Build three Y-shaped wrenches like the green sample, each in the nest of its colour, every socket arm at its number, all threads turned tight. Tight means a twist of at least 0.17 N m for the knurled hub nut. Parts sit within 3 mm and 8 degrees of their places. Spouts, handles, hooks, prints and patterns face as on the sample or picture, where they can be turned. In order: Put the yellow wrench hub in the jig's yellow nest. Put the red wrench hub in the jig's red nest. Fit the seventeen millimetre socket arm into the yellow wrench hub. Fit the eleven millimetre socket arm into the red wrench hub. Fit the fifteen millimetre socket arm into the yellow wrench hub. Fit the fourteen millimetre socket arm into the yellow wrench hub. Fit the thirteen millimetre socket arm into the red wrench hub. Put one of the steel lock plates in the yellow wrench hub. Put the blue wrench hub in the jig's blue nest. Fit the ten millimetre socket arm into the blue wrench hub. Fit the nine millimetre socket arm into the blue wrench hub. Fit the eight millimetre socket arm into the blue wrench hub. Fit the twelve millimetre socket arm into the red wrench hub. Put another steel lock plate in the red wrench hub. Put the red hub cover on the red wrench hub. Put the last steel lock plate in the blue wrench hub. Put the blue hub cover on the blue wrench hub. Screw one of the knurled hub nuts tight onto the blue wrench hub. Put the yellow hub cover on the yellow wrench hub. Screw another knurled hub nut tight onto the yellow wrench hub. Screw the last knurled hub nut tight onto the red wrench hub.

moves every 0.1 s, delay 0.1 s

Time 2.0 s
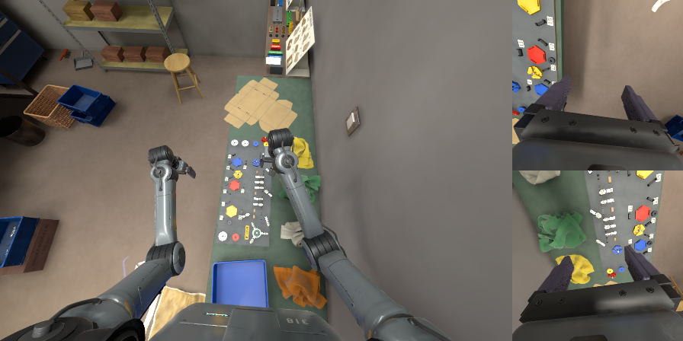C569 R515674324500600500400500506094e545639241 L406698320500600500400500506094e427646232

hold
R500502500 L500502500
R500509500e500508500 L500508500e500508500
R500517500e500517500 L500516500e500517500
R500522499e500521499 L500523499e500521500
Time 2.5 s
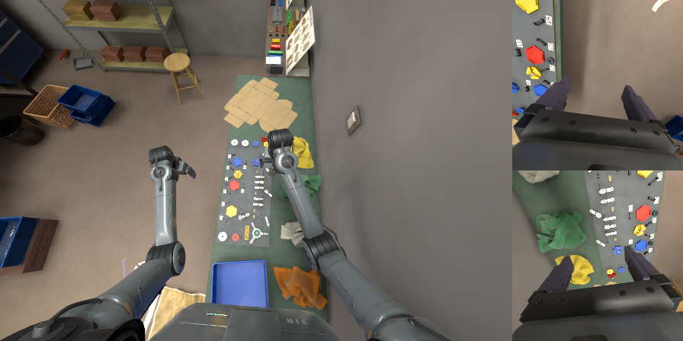C569 R515676324500600500400500506094e545639240 L406700320500600500400500506094e427646232

R500524500e500521499 L500525500e500520500
R500524500e500520499 L500523501e500520500
R500520500e500520500 L500519500e500520500
R500518500e500520500 L500518500e500520500
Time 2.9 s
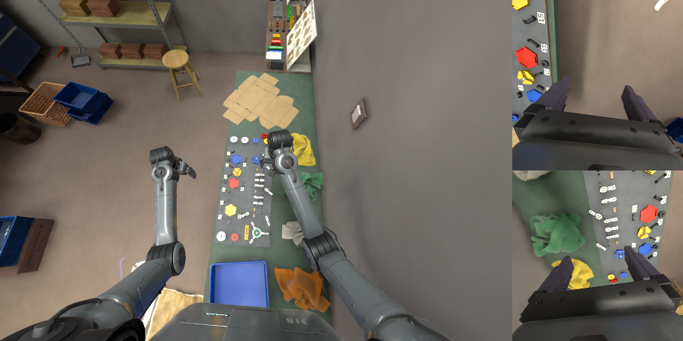C568 R523677326500600500400500506094e552638242 L414700322500600500400500506094e434645234

R500519500e500520500 L500519500e500520500
R500520500e500520500 L500520500e500520500
R500516500e500520501 L500517500e500520500
R500509500e500515502 L500509500e500516500
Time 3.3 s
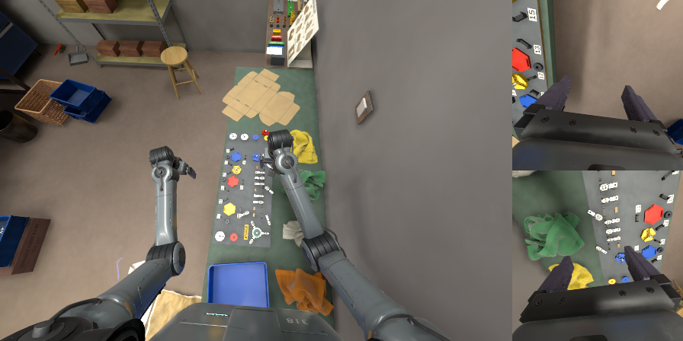C569 R522682324500600500400500505094e552644240 L413706320500600500400500506094e435651232

L500502500
hold
hold
hold
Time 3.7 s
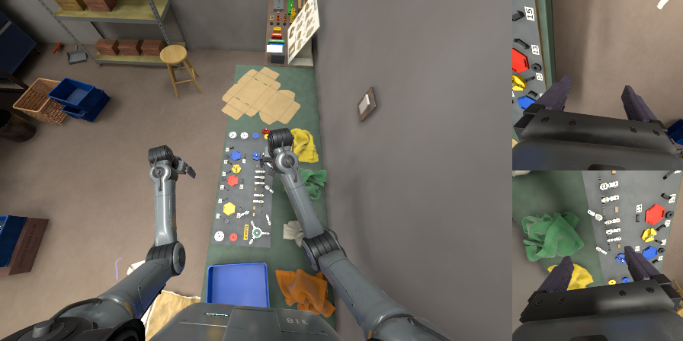C569 R517678325500600500400500507094e546643241 L408702322500600500400500507094e428650234

hold
R501500493 L507500502500501500463
R502501483 L516500505500503500500
R504507466 L532501510500506500500
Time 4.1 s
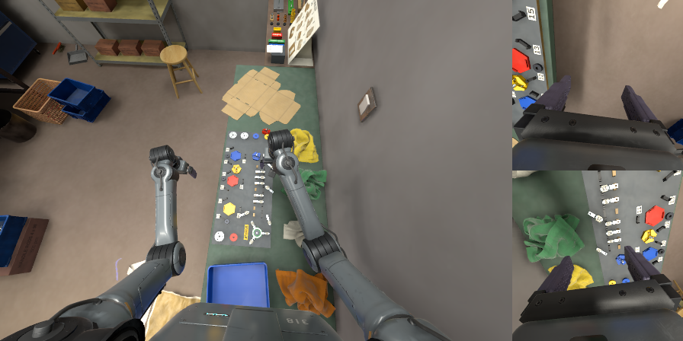C569 R517678321500600500400500507094e547644238 L411702323500600500400500509093e429649234

R505513452 L547501514500508500500
R507522443 L556500516500509500500
R507529441 L560500518500510500500
R505531451 L561500519500511500500
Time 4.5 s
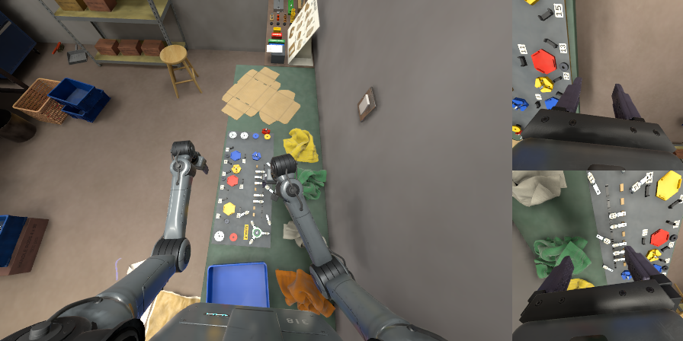C569 R519686301500600500400500507094e553650223 L431702329500600500402500520057e432648238

R503529465 L561500519500511500500
R502522482 L559502520500510499500
R501514493 L556507518500510499500
R500507499 L545516514501508500500
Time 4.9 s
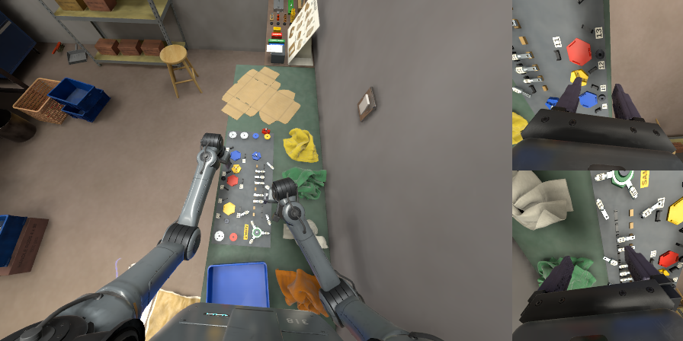C569 R521697288500600500400500507094e559653206 L458703337500600499407500536057e440644247

L530525509501505500500
L515530504
L504529502500501499500
L500522500
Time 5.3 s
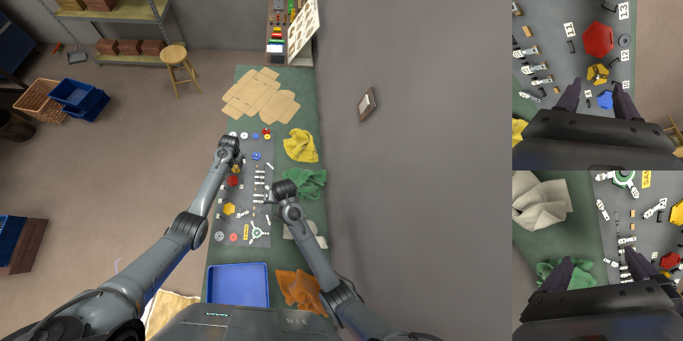C569 R521698287500600500400500507094e559653206 L470714341499600500409500542057e447639255

L500514500
L500506500
hold
L499501500
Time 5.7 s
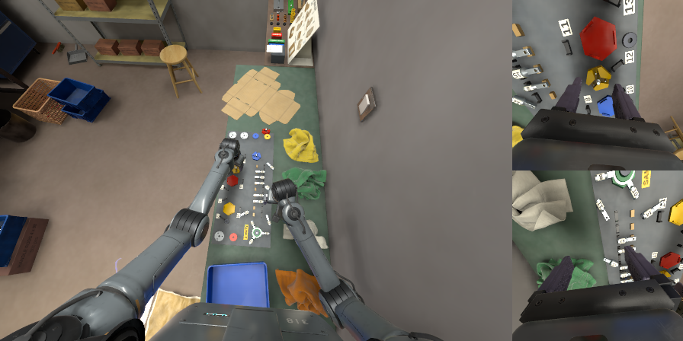C569 R521698287500600500400500507094e559653206 L470719341500600500410500543057e447638257

hold
hold
hold
hold
L499505499
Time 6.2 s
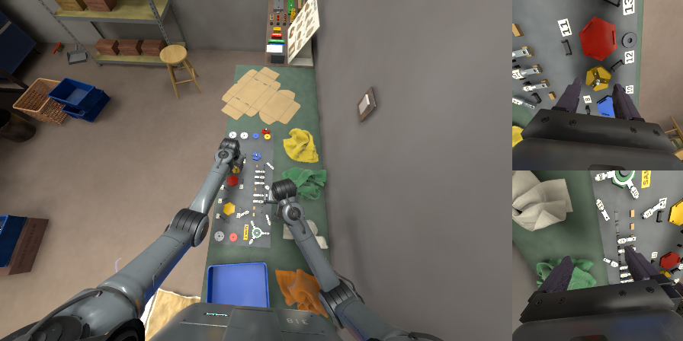C569 R521698287500600500400500507094e559653206 L470720341500600500410500543057e447638257

L499511499500501500500
L500515499
L500516500
L500513500
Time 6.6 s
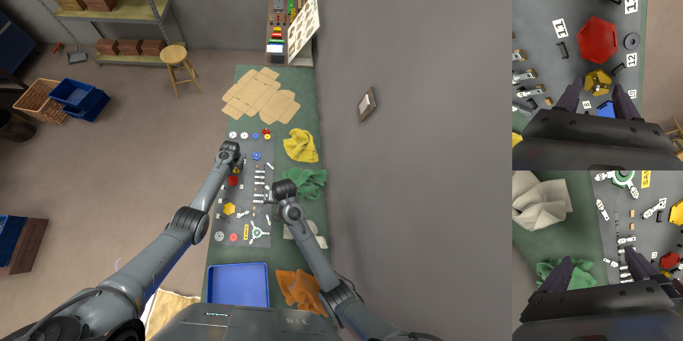C569 R521698287500600500400500507094e559653206 L469725340500600500410500544057e448637259

L500508500
L500504500
hold
hold
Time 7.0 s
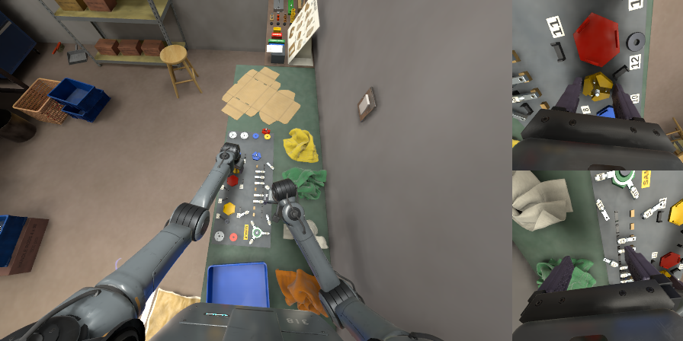C569 R521698287500600500400500507094e559653206 L469728341500600500410500544057e448635261

L501500500500500500460
L500500500500500500460
L500500500500500500460
L500500500500500500460
L500500500500500500490
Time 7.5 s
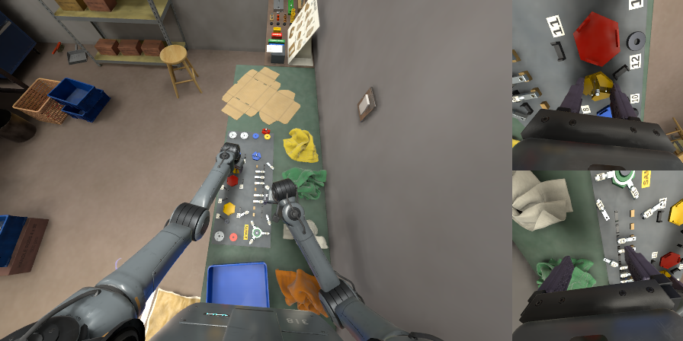C569 R521698287500600500400500507094e559653206 L469728341500600500410500544048e448635261

L500500500500500500490
L500500500500500500490
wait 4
L500494499
L500486497500501500500
L498477489500504500500
L496470478500508500500
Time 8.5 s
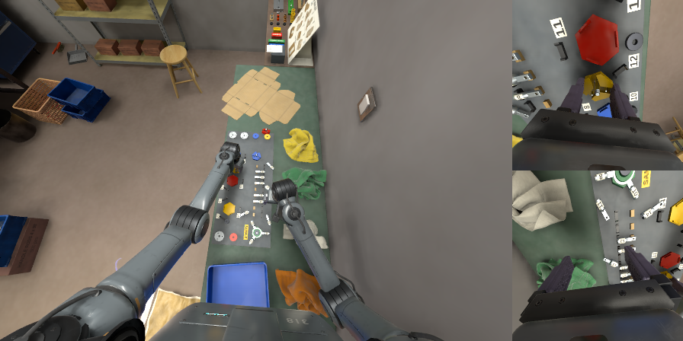C569 R521698287500600500400500507094e559653206 L469723340500600500411500545048e447639255

L495472462500513500500
L494477450500517500500
L493487443499519501500
L493496441499520501500
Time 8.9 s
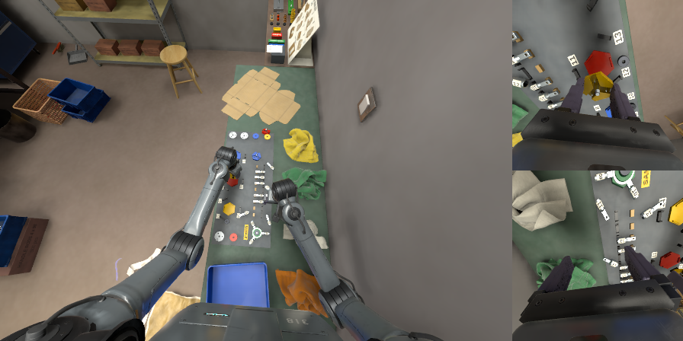C569 R521698287500600500400500507094e558653206 L467713325500600501420500560048e442648238

L493500441499520500500
L493501442499519500500
L493501448500518500500
L494502456500515500500
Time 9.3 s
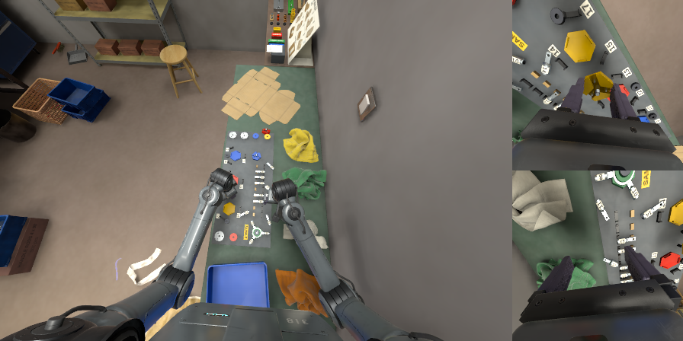C569 R521698287500600500400500507094e558653206 L464711299500600500441500581048e435653213

L496507471499510500500
L498513485499505500500
L500520495500502500500
L500524499
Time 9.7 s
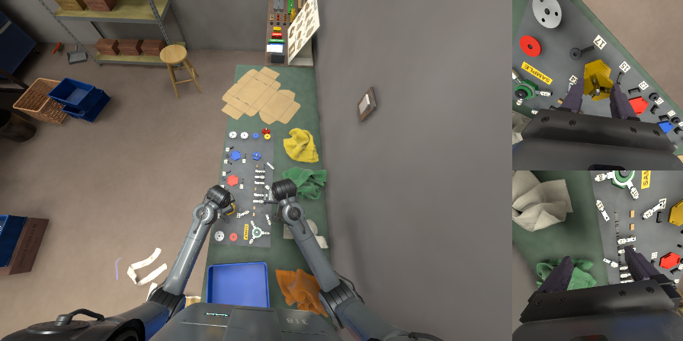C569 R521698287500600500400500507094e559653206 L462714285500600500455500589048e431652201

L499519500
L500511501
L501505501
hold
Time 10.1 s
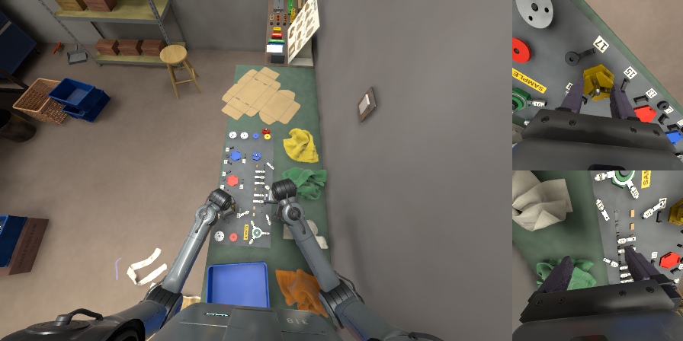C569 R521698287500600500400500507094e559653206 L462723285500600500456500590048e429652202

hold
hold
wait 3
L499502499
L499505499
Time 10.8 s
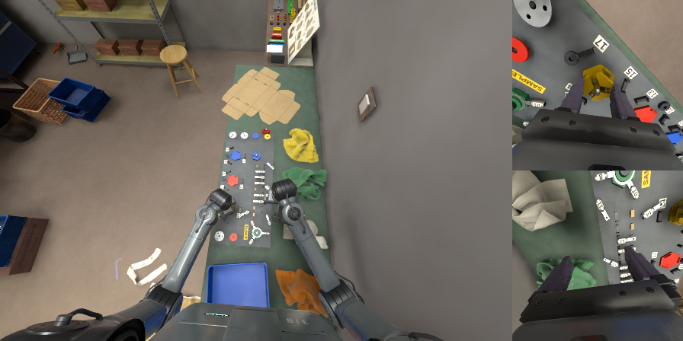C569 R521698287500600500400500507094e559653206 L462723285500600500456500590048e429652203

L499506500
L500506501
L500505500
L500503500
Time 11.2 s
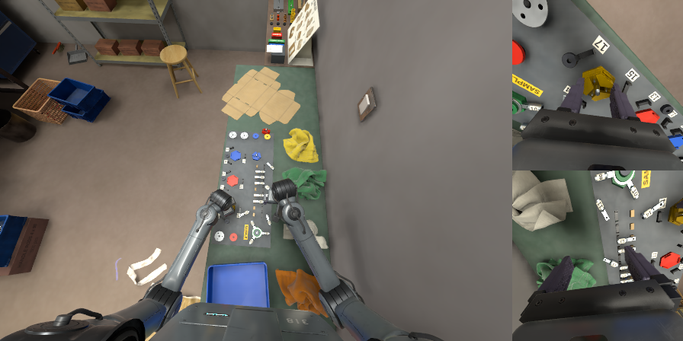C569 R521698287500600500400500507094e559653206 L462726285500600500456500590048e428652203

hold
hold
L500501500500501500510
L500501500500501500508
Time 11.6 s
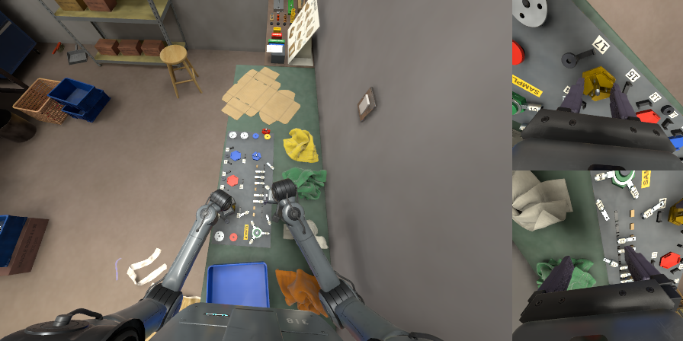C569 R521698287500600500400500507094e559653206 L462726285500600500456500590048e429652203

hold
hold
hold
hold
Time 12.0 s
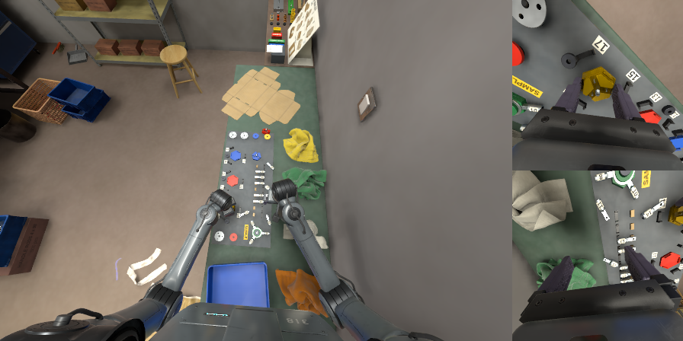C569 R521698287500600500400500507094e559653206 L462726285500600500456500590056e429652203

hold
L500500500
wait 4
L500495500
L500489500
L500482500
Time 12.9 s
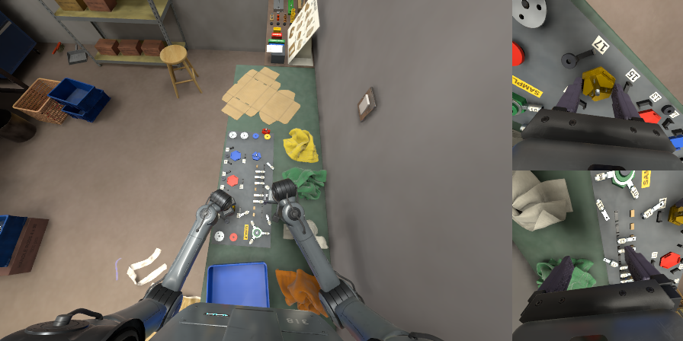C569 R521698287500600500400500507094e559653206 L462725285500600500456500590056e429652203

L499477500500500500505
L494477502
L486479506
L472487512
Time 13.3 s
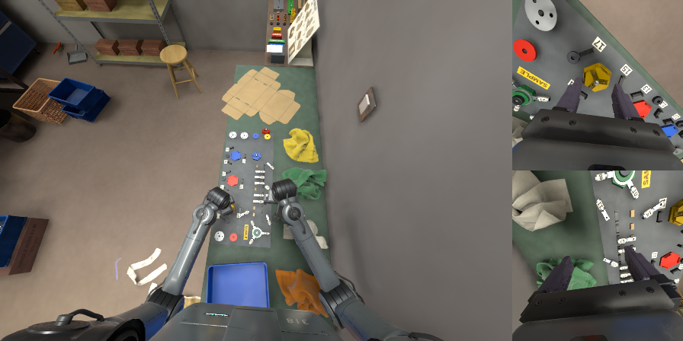C569 R521698287500600500400500507094e559653206 L461716285500600500456500590056e431652201

L457495517
R498496501 L446498520
R495492501502500501500 L441499521
R492486502503500502500 L439500519
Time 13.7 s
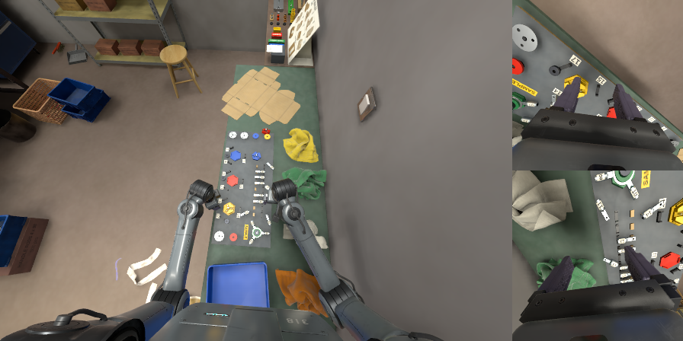C569 R520697288500600501400500507094e559653206 L440713293500600500457500590061e436653205

R489481501504500502500 L439500515
R487478502505500503500 L439500513
R488478502505500503500 L439500511500498501500
R488477502504500503500 L439500508500492501500
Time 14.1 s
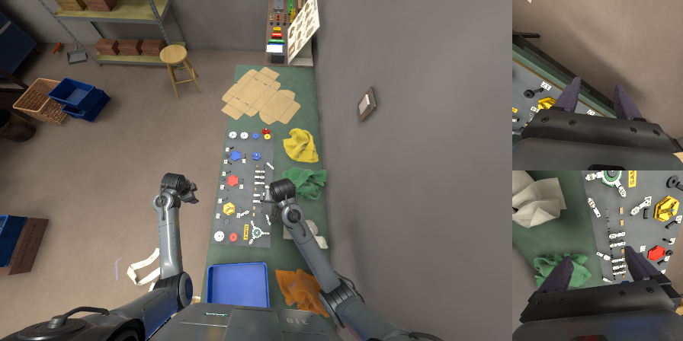C569 R516689288496600507400496506094e559653206 L416713299501600500457500590061e435653212

R488477502504500503500 L439499505500484501500
R487478502505500503500 L440497502500473501500
R487478502505500503500 L440495499499465501500
R488477502504500503500 L440491496498461501500
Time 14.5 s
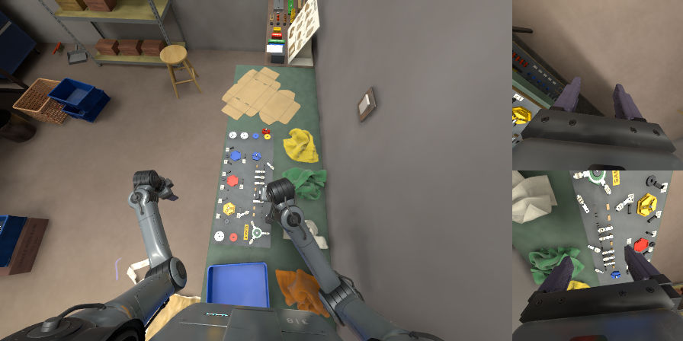C569 R510679289492599514401491506094e559653208 L389712302500600500435500576061e428652222

R488479502504500502500 L440486494497460501500
R491484502503500502500 L440483491496461501500
R495490501502500501500 L441482489495461500500
R497495501501500501500 L442481486495460499500
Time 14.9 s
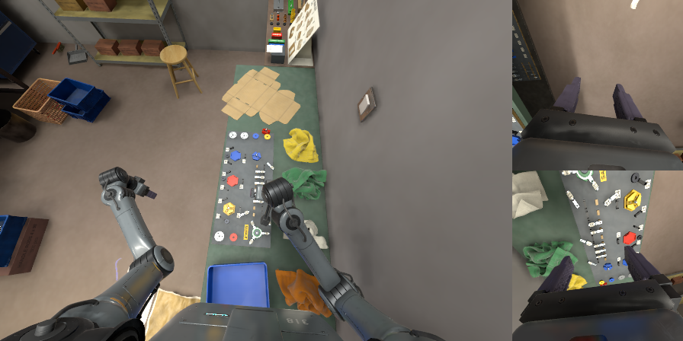C569 R506670290488597520401487505094e558653210 L362707299501600495403502526061e417649230

L442481483495461499500
L442481480495461498500
R500501499 L443481479496461497500
L443481477497461497500
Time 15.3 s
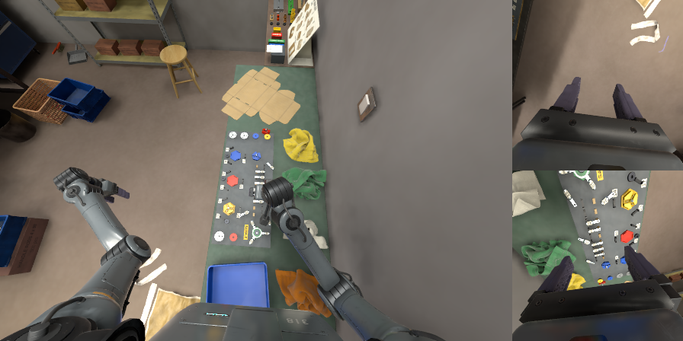C569 R505669290487597521401486505094e558652211 L336699291509599490407505465061e400641238

L444482475498461497500
R500500500 L449483475498462497500
L456484477499465497500
L470489484499475497500
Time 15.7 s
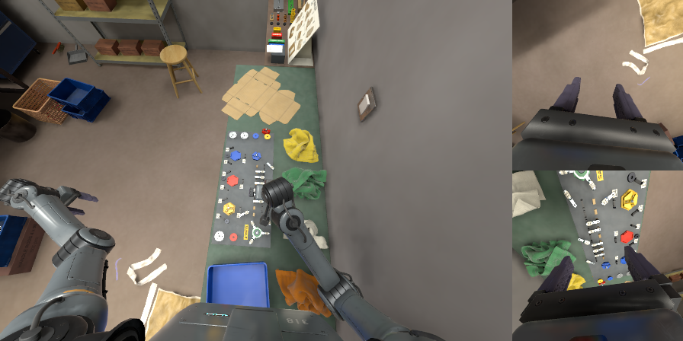C569 R505669290487597521401486505094e558652210 L312690281519598495444507417061e381626242

L483494491500485498500
L494498497500493500500
L499500499
hold
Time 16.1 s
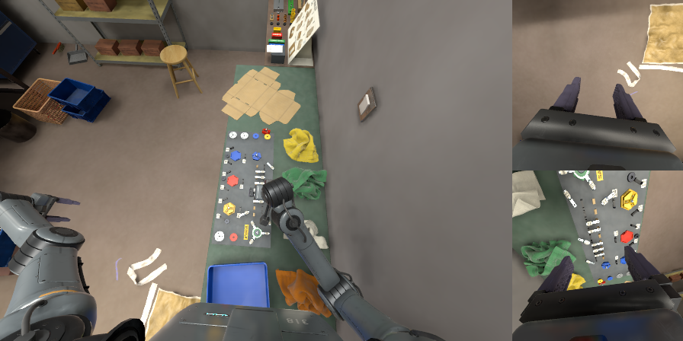C569 R505669290487597521401486505094e558652211 L302687276523597501469508405061e372617243

hold
hold
B500501496
B499502490
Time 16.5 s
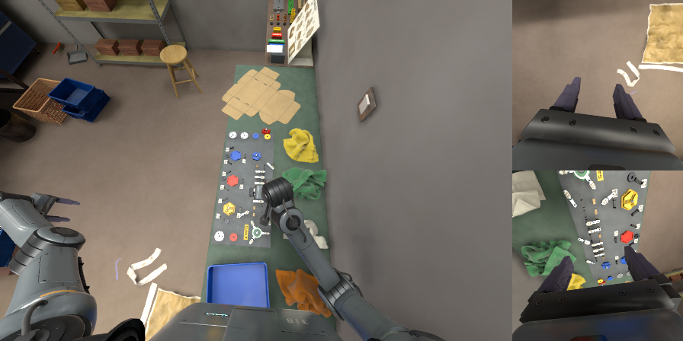C569 R505669290487597521401486505094e558652211 L302687276523597501469508405061e372617243

B498503482
B498504475
B497505468
B496506462
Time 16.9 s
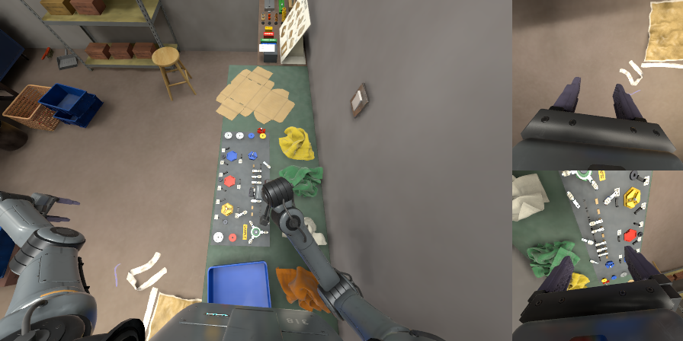C569 R506669290488597521401486506094e558652210 L303687278522597500468508406061e372617244

B496507456
B496508450
B495509444
B495510439
